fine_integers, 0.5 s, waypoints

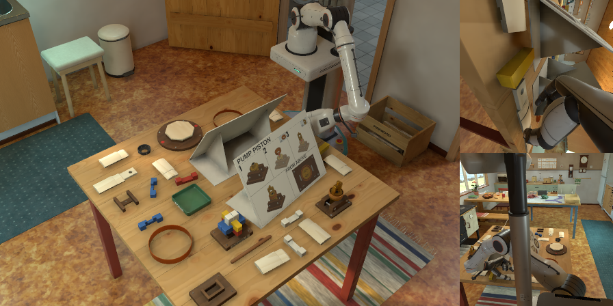R 443 395 38, 1 -82 -57, 100 1 0, 43, tips 22 22 177, 22 110 178, 9 62 106, -14 57 94, -30 55 85. Base. Camera 1755 1554 1464, -45 -58 -68, -79 62 0
44350,39507,3774,16276,16504,-8511,4254,2156,2229,17651,2188,11028,17775,901,6198,10572,-1413,5682,9378,-3034,5546,8457,0,0,0

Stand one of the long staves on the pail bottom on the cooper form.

44232,39986,1191,16404,16436,-8483,4265,2158,2216,17651,2189,11044,17777,867,6194,10498,-1416,5693,9316,-2946,5549,8426,2,9,-5
